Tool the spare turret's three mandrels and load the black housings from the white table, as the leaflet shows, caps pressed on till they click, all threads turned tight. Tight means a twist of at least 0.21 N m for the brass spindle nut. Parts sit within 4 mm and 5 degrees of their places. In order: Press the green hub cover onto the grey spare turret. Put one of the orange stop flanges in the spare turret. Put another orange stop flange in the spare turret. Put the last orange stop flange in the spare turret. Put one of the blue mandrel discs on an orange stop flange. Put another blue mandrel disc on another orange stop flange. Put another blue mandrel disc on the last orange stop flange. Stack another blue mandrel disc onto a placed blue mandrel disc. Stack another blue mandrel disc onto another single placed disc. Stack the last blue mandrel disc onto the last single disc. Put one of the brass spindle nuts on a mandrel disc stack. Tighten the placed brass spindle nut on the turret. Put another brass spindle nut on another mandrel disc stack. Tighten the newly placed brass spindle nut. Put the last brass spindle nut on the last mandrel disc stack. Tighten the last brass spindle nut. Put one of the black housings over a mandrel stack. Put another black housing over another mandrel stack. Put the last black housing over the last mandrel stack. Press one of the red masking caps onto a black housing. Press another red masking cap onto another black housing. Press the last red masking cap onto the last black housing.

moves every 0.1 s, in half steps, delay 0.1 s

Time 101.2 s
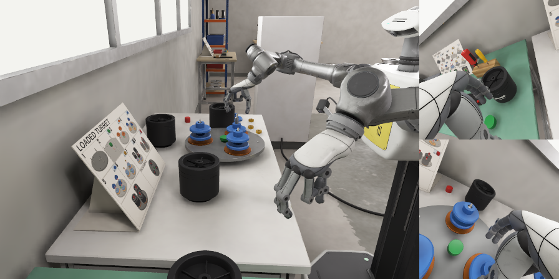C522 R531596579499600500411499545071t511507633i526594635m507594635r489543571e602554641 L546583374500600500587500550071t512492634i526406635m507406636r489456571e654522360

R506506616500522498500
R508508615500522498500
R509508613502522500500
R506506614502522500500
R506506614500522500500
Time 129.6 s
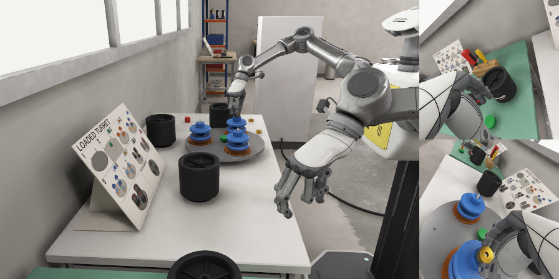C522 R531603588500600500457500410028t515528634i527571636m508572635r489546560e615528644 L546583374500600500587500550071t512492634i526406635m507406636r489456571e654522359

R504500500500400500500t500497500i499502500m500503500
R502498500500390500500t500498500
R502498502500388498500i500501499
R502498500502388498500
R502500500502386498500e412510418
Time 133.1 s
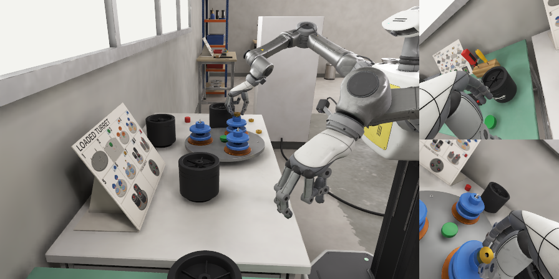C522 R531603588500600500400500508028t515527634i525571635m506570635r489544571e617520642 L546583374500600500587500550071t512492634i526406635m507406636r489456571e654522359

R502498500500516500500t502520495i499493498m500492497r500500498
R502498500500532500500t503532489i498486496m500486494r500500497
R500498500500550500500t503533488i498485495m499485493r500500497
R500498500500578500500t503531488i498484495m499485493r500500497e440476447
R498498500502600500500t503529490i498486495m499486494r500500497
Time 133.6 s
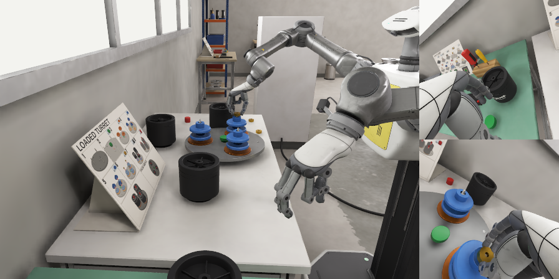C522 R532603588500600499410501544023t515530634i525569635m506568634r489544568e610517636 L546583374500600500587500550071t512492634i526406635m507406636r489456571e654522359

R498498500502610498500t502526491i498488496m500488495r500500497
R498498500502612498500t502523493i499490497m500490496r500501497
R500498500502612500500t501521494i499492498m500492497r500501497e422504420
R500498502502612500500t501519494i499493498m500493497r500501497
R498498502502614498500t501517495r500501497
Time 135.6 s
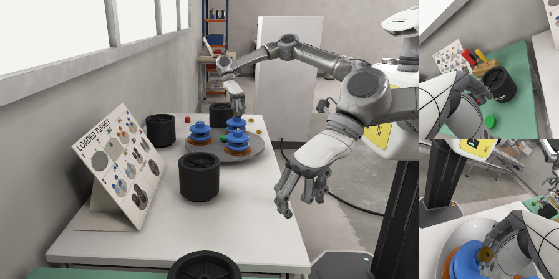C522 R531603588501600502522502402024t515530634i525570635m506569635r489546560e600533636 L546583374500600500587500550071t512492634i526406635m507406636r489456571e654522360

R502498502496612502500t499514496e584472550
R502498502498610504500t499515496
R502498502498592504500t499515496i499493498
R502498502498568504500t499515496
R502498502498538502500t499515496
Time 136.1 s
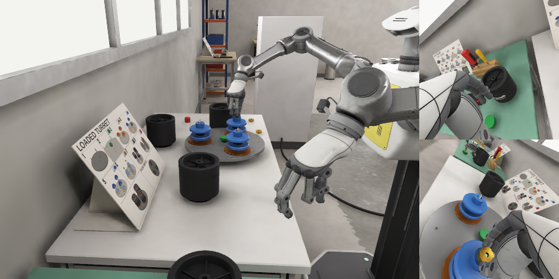C522 R531603588500600500441500419024t515530634i526570635m506569635r489546560e617525644 L546583374500600500587500550071t512492634i526406635m507406636r489456571e654522359

Rt499515496
Rt499515496
Rt499515496
Rt499511497i499494498m500494498
R502498500500494500500t500504499i500498499m500498499
R502498502500486500500t500499500i500501500m500501500
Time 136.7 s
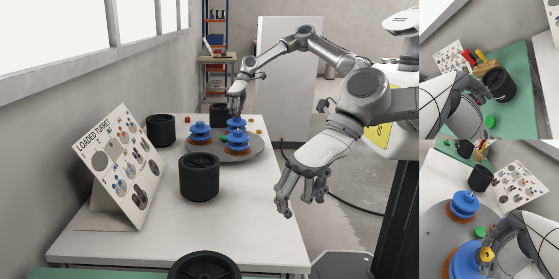C522 R531603588500600500436500423024t515530634i526570635m506569635r489546560e618524644 L546583374500600500587500550071t512492634i526406635m507406636r489456571e654522359

R502498502500468500500
R502498500500448500500t500499500i500501500m500501500
R502500500500422500500t500499500
R502500502500400500500t500497500i500503500m500503500
R502500502500390500500t500498500e412528450
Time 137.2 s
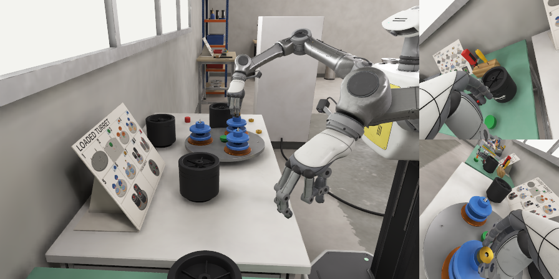C522 R531603588500600500478500402029t515528634i526573635m506572636r489546560e609531642 L546583374500600500587500550071t512492634i526406635m507406636r489456571e654522359

R502500500500388500500m500502499
R502498500502386498500
R502498500504386498500m500501500r500499502
R502498500504386498500r500498504
R502498500504386498500r500498505e434498419
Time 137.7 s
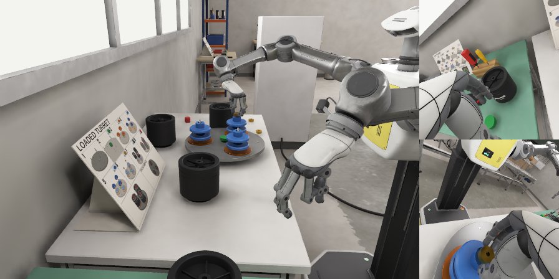C522 R531603588499600499572500431033t514526634i526575635m506575635r489546561e588536626 L546583374500600500587500550071t512492634i526406635m507406636r489456571e654522360

R502498500504386500500r500499506
R502498498504388500500m501500500r500499506
R502498500504386500500r500499505
R500498502504386500500e484464455
R500498502504386500500
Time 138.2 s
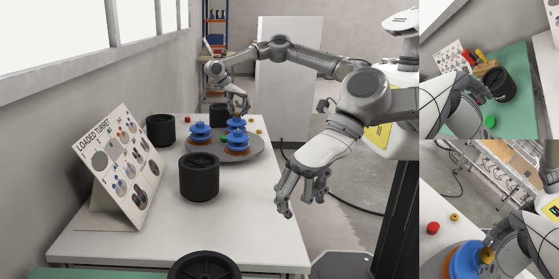C522 R531603588500600498597501526033t514526634i526575635m507575635r489543570e580530612 L546583374500600500587500550071t512492634i526406635m507406636r489456571e654522360

R502496502504386500500r500500501
R502496502502386502500
R500496502502386502500e527454511
R502498502502386502500
R502496502502386502500
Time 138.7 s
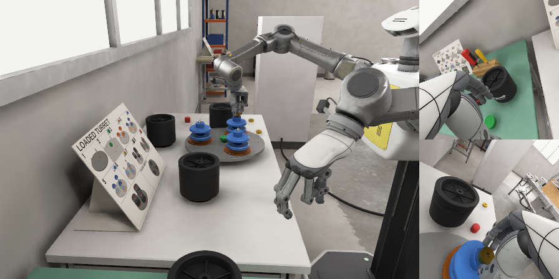C522 R531603588501600499528500596033t514526634i526575635m507575635r489543571e586519614 L546583374500600500587500550071t512492634i526406635m507406636r489456571e654522360

R502498502500386502500
R502496502500386502500
R502498502498386502500e571490567
R502498500498386504500
R504498500498386504500t500501500
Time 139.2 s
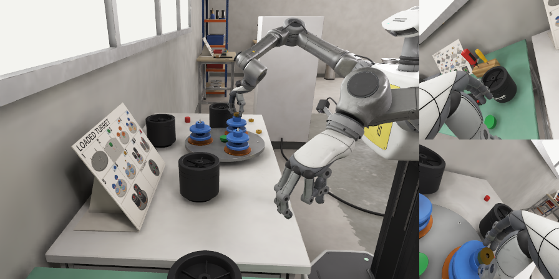C522 R531603588502600500432501573033t514526634i526575635m507575635r489543571e603516630 L546583374500600500587500550071t512492634i526406635m507406636r489456571e654522360

R504498502498390502500
R504496502498408502500e564522553
R504496502496434502500
R502496500496464502500
hold
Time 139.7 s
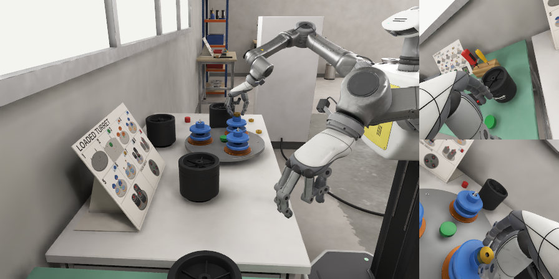C522 R531603588501600501400501503033t515526634i526575635m507575635r489543571e617521642 L546583374500600500587500550071t512492634i526406635m507406636r489456571e654522359

R502498502498498502500
hold
hold
R502500500498506500500t500501500i500498500m500498500
R500498500498512502500t501505500i500495500m500495500
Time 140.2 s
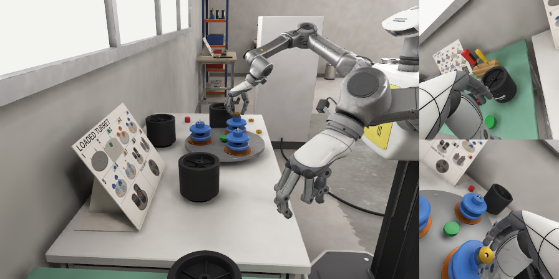C522 R531603588500600500400500501033t515526634i526575635m507575635r489543571e617521642 L546583374500600500587500550071t512492634i526406635m507406636r489456571e654522359

R500498500500512502500
R502498500500512500500t500501500i499500500m499500500
R502498500500512500500t501509498i499498499m500498499r500500499
R502498500500516500500t502518495i499493498m500493497r500500497
R502498500500532500500t503527491i499488496m500489495
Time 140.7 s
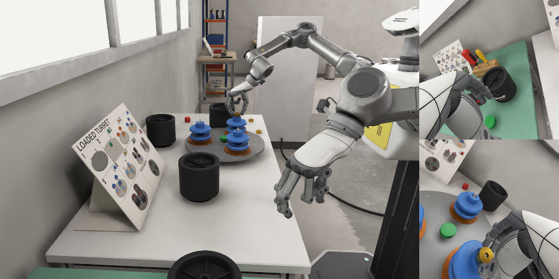C522 R531603588500600500401500512026t515528634i525571635m507571635r489543571e616520641 L546583374500600500587500550071t512492634i526406635m507406636r489456571e654522359

R500498500500552500500t503528490i498488496m499489495r500500497e460482466
R500498500502578500500t503528490i498487496m499489496r500500497
R498498500502598498500t503528490r500500497
R498498500502610500500t502527491r500500497e414486420
R498498500502612500500t502526492i498489497m500491497r500501497
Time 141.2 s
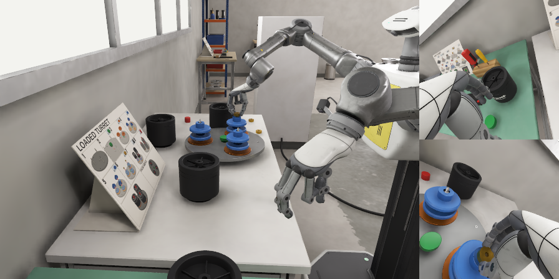C522 R532603588500600499427501569023t515530634i526569635m506569634r489543565e601516629 L546583374500600500587500550071t512492634i526406635m507406636r489456571e654522359

R498498502502612500500t502524492i498490497m500492497r500501497
R498498502502612498500t502522493i499491497m500493497
R498498502502612498500t502520494i499492498m500494498r500501498e439524439
R498500502500612500500t501519494i499493498
R500500504500612500500t501518495r500501499
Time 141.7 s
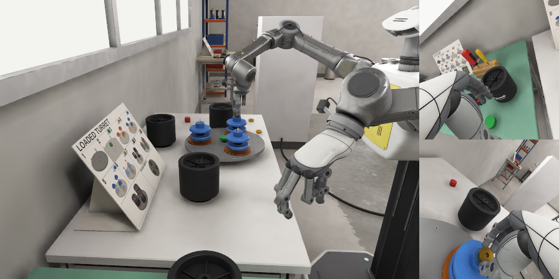C522 R531603588500600500519500598023t515530634i526570635m506570635r489545561e585520613 L546583374500600500587500550071t512492634i526406635m507406636r489456571e654522359

R500500504500612498500t501517495r500502499
R500500504500612498500t501518495e473530475
R500500504500612500500t501518495
R502498504500612502500t501519495i498491498m500492497e494530508
R502500506498612500500t501518495
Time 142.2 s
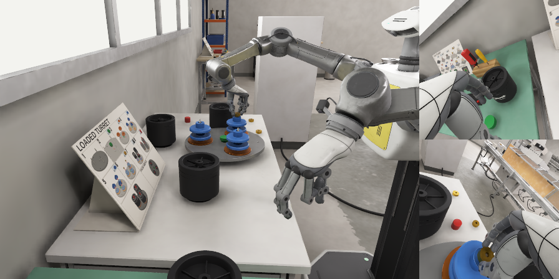C522 R531603588500600500593500536023t515531634i526570635m506570635r489547560e580529611 L546583374500600500587500550071t512492634i526406635m507406636r489456571e654522360

R502500506498612500500t501518495
R502500504498612502500t501517495
R504500504500614502500t501517495
R504500504498612500500t500516495m500492497
R504500504498612500500t500516495i499491497
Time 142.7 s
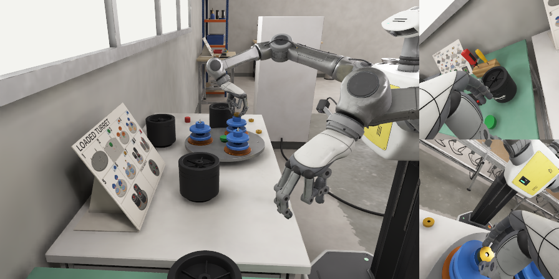C522 R531603588500600501580501440024t515531634i525570635m507570635r489547560e588534625 L546583374500600500587500550071t512492634i526406635m507406636r489456571e654522360

R504500504498612502500t500516495
R502500502498614502500t500516495
R502498502498614502500t501518494m500492497e587478562
R502498504498614504500t501521494i498490497m500491497
R502498502498610504500t501522494
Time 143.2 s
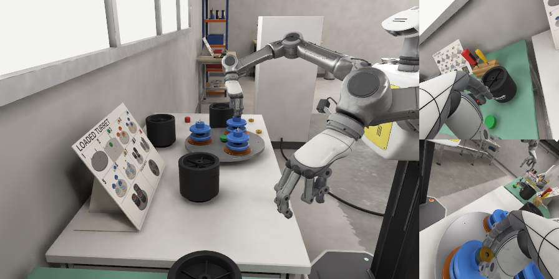C522 R531603588501600501492501400023t515530634i526570635m507570634r489547560e609529641 L546583374500600500587500550071t512492634i526406635m507406636r489456571e654522360

R504498502498590504500t501522494i498489497
R502498500498566502500t501522493
R502498500498538502500t501520494
Rt501519494i498490497
Rt500518495m499492497
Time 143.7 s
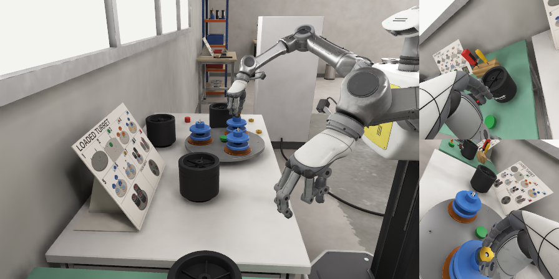C522 R531603588500600500437500423023t515530634i526570635m507570635r489547560e618524644 L546583374500600500587500550071t512492634i526406635m507406636r489456571e654522359

Rt500518495i499491498
Rt500513496i499493498m500494498
R502498502500494500500t500504499i500498499m501498499
R502500502500486500500t500499500i499500500m501500500
R502500500500468500500i500501500m500501500
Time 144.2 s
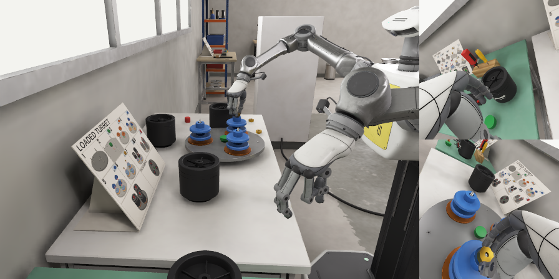C522 R531603588500600500439500421025t515530634i526571635m507571635r489547560e618525644 L546583374500600500587500550071t512492634i526406635m507406636r489456571e654522359

R502500500500448500500t500499500
R502500502500422500500i500501500m500501500
R502498502500402500500t500498500i500503500m500502500
R502498500500392500500m500502500
R502500500500388498500e409524438
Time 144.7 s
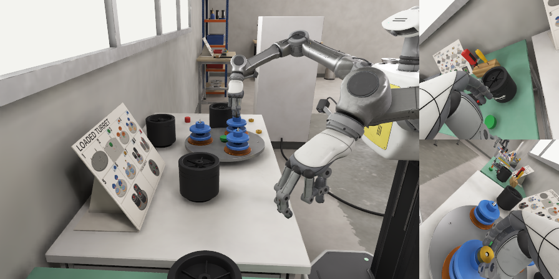C522 R531603588499600500498500400030t515527634i526574635m507574635r489547560e605533639 L546583374500600500587500550071t512492634i526406635m507406636r489456571e654522359

R502500500502386498500i500499500m500501499
R500498500502388498500i500499500r500499502
R500498500502388498500
R502498500504388500500r500499503e434498421
R502496500504388500500i500501500m500500501r500498505
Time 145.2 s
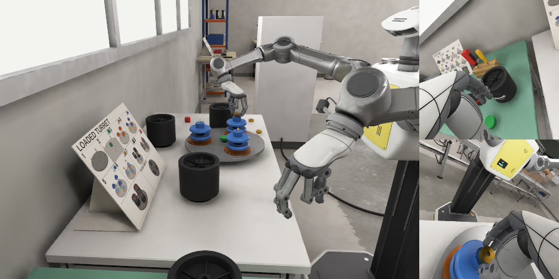C522 R531604588499600498584499446032t515526634i526574635m507575634r489546562e585536622 L546583374500600500587500550071t512492634i526406635m507406636r489456571e654522360

R502496500504388500500r500499505
R500496500504388500500r500499505
R502498500504388500500r500499504e484464455
R502498502504388500500r500499503
R502496502504388502500
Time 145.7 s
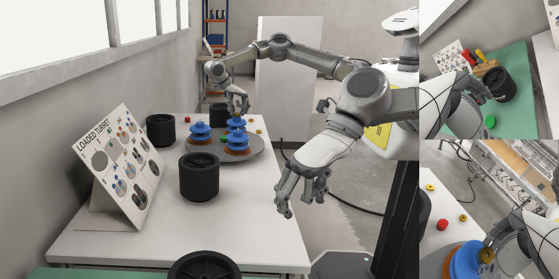C522 R531604588500600498590500543033t515526634i526575635m507575635r489544570e580528611 L546583374500600500587500550071t512492634i526406635m507406636r489456571e654522360

R500496502504388502500r500500501
R500496502502386502500r500500501
R500498502502386502500e533458522
R502496502500388502500
R502496502500388502500
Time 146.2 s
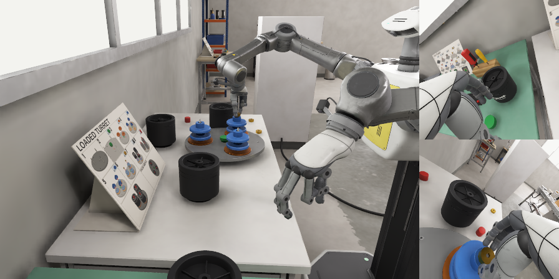C522 R531604588501600500511500599033t515526634i526575635m507575635r489543571e588518616 L546583374500600500587500550071t512492634i526406635m507406636r489456571e654521360

R502498502500388504500
R502498500500388504500e569488565
R504498500498388502500
R504496500498388502500
R504496502498388502500e581518572
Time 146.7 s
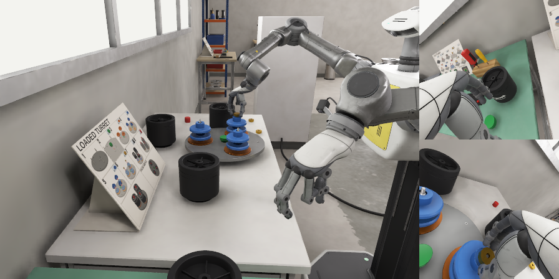C522 R531604588502600500422501562033t514526634i526575635m507575635r489543571e606517633 L546583374500600500587500550071t512492634i526406635m507406636r489456571e654522360

R504498502498394502500
R504498502496402502500
R502498502496414502500
R500496502496430504500
R500496502496454504500
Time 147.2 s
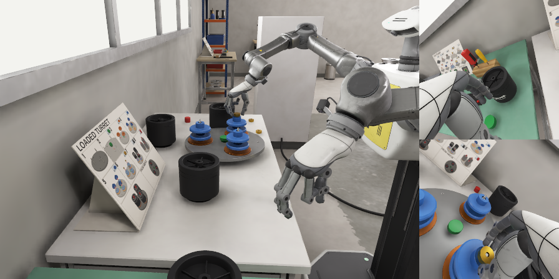C522 R531604588501600502402502479033t514526634i526575635m507575635r489543571e619524645 L546583374500600500587500550071t512492634i526406635m507406636r489456571e654522359

R500498502496480502500
R502498500
hold
hold
hold
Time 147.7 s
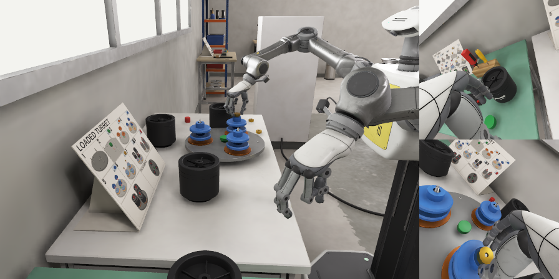C522 R531603588500600500406500466033t514526634i526575635m507575635r489543571e621526646 L546583374500600500587500550071t512492634i526406635m507406636r489456571e654522359

Rt500502500i500498500m500498500
Rt501506500i500495500m500495500
Rt501509500i500492500m500495500
Rt500500499i500495500m500495500
Rt500499500i500501500m500495500
Rt501511497i499495498m500496498r500500499
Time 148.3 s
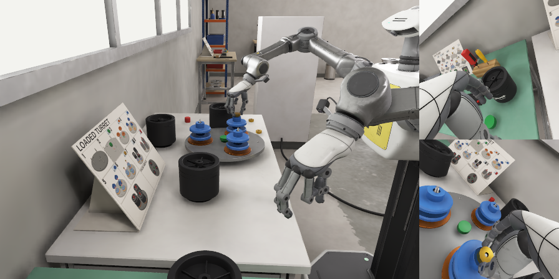C522 R531603588500600500406500466026t515528634i526571636m507570636r489543571e621526646 L546583374500600500587500550071t512492634i526406635m507406636r489456571e654522359

Rt503527492i498488496m499491495r500500497
Rt503531490i498486496m499489495
R502498500500504500500t503529490r500500497
R502498500500524500500t503528491r500500497
R502498498500548500500t503527491r500500497e481466477
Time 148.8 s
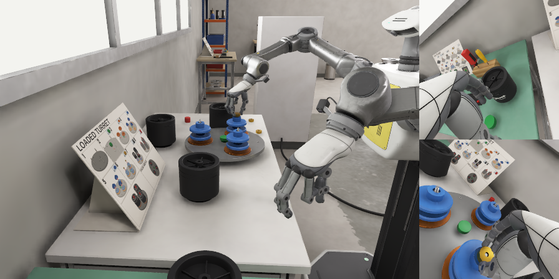C522 R531604588500600500405500468023t515531634i526570635m506569635r489543568e620525646 L546583374500600500587500550071t512492634i526406635m507406636r489456571e654522359

R502498498500570500500t503531489i497484495m500487494r500500497
R500498498500586500500t504535486i497482494m500484493r500501497
R498498500502596500500t504537484i497481493m500483492r500501497
R498498500502604500500t504537484r500501497e423470432
R498498500502608500500t504536485m499485493r500501498
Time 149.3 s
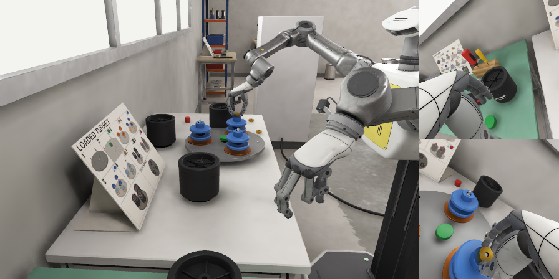C522 R532604588501600499407501538022t515530634i527569635m507568635r489544563e609517635 L546583374500600500587500550071t512492634i526406635m507406636r489456571e654522359

R498498500504610500500t504536485i496483494
R498498500504610498500t504535486i496484495m499486494r500502499e416496418
R498498500502610498500t504534487i497485495
R498498502502610500500t503533487i497485495m499487494
R498498502502610500500t503532488
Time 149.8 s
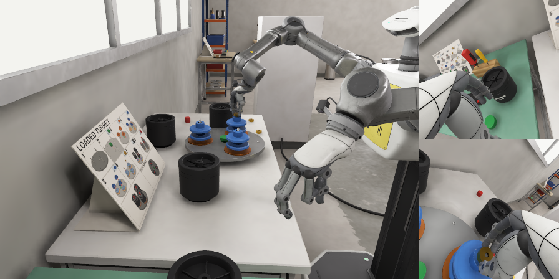C522 R532604588500600499480501598022t515530634i526569635m507569635r489547560e590517617 L546583374500600500587500550071t512492634i526406635m507406636r489456571e654522359

R498498504502610498500t503532488i497486495m500488495e448532449
R498498504500608498500t503531488
R500498504500608500500t503531488
R500498504500608500500t503531488
R500498506500610500500t503531488i498484495m499486494
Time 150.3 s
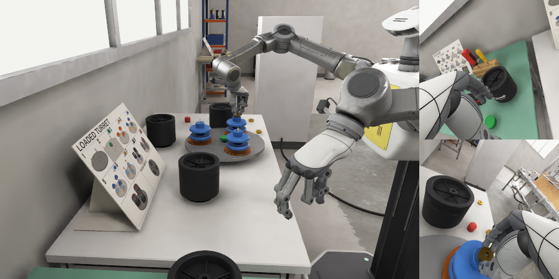C522 R532604588500600500570500571023t515530634i526569635m507569635r489547560e581526610 L546583374500600500587500550071t512492634i526406635m507406636r489456571e654522360

R500498506500610500500t503531488e492540510
R502498506498610500500t503531488
R502498506498610502500t503531488
R502498506498608502500t502530488
R502498506498610500500t502530489e533516554
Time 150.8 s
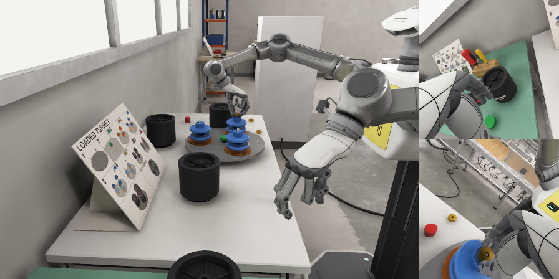C522 R531604588500600501598500481022t515531634i527570636m506569635r489547560e583534618 L546583374500600500587500550071t512492634i526406635m507406636r489456571e654521360

R504498504498610500500t502530489
R504498504498610502500t502530489
R504498504498610502500t502530489
R504498504498610502500t502530489e577484566
R504498504496596502500t502530489
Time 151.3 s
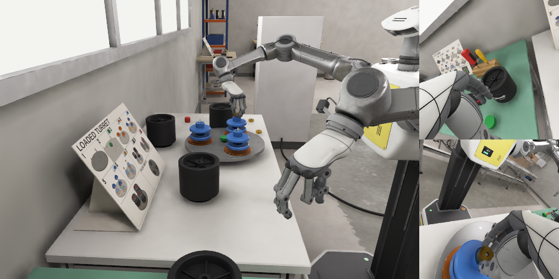C522 R531604588501600501539501408022t515531634i527570636m506569635r489547560e599533635 L546583374500600500587500550071t512492634i526406635m507406636r489456571e654521360

R504498502496574502500t502530489
R504498502498546502500t502530489
R504498502498520502500t502530489
Rt502530489
Rt502530489
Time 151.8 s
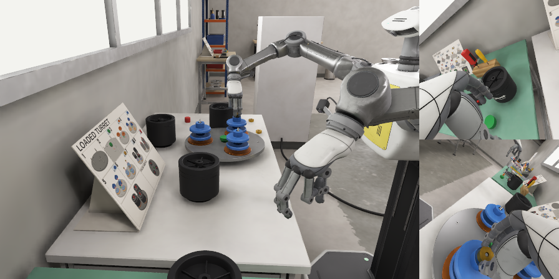C522 R531604588500600500494500400022t515531634i527569636m506569635r489547560e607531640 L546583374500600500587500550071t512492634i526406635m507406636r489456571e654522360

Rt502527490i497486495m500488494
Rt500512497i498494498m500494498
Rt500499500i500501500m500499500
Rm499500500
R502498502m500500499
Rt500500499i500501500m500500499
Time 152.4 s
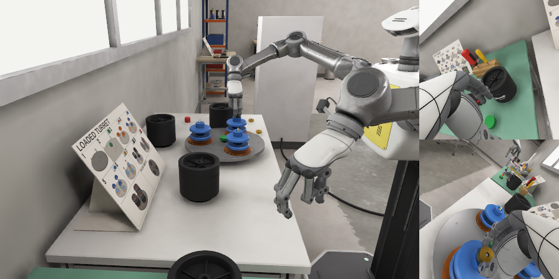C522 R532604588500600500494500400027t515529634i527571636m506572635r489547560e607531641 L546583374500600500587500550071t512492634i526406635m507406636r489456571e654522360

Rt500499500i500502500m500501500
Rt499495500i500505500m500505500r500499502
Rt499497500i499504499r500498505
Ri499502500m501503500r500497507
Ri499500500m501500500r500498507
R502498500500484500500t500501500r500499505
